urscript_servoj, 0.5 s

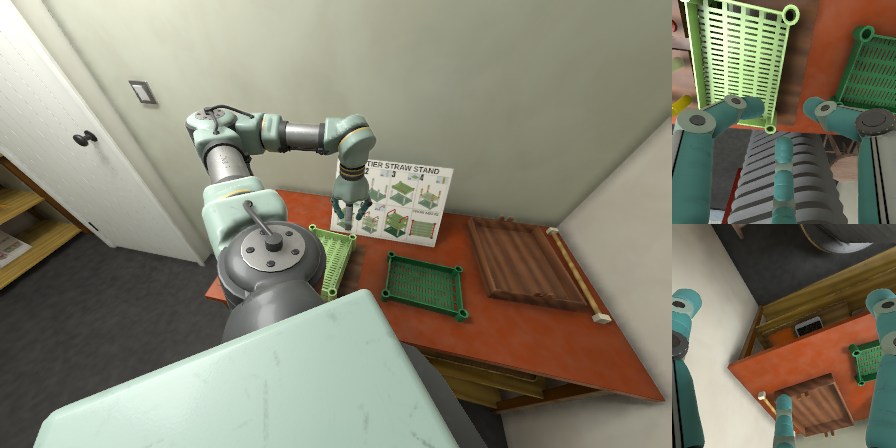R joints 92 36 -78 116 -128 126 126, 430 -139 321, 0 0 -100, 0 100 0, 142, tips 0 -82 147, 71 41 147, -71 41 147. L joints 81 101 -83 127 -123 106 -8, 267 488 248, 0 0 -100, 100 0 0, 40, tips 0 28 147, 24 -14 146, -24 -14 146. Torso joints 441. Base. Head 67 46. Camera 56 77 698, 27 65 -72, 92 -38 0
servoj([1.6020, 0.6202, -1.3606, 2.0191, -2.2253, 2.2009, 2.2067]) # right
rq_move(0) # right
set_thumb([0.000, -0.082, 0.147]) # right
set_index([0.071, 0.041, 0.147]) # right
set_middle([-0.071, 0.041, 0.147]) # right
servoj([1.4133, 1.7659, -1.4410, 2.2153, -2.1484, 1.8498, -0.1377]) # left
rq_move(184) # left
set_thumb([0.000, 0.028, 0.147]) # left
set_index([0.024, -0.014, 0.146]) # left
set_middle([-0.024, -0.014, 0.146]) # left
set_torso([0.441])
set_base([0.000, 0.000, 0.0000])
set_head([1.1780, 0.7943])

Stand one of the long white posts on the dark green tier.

servoj([1.5986, 0.6204, -1.3625, 2.0182, -2.2277, 2.1982, 2.2065]) # right
servoj([1.4733, 2.0736, -1.6393, 2.1692, -2.1331, 1.6936, 0.0137]) # left
rq_move(183) # left
set_index([0.024, -0.014, 0.147]) # left
set_middle([-0.024, -0.014, 0.147]) # left
set_torso([0.442])
set_base([0.000, 0.000, -0.0002])
set_head([1.1752, 0.7949])
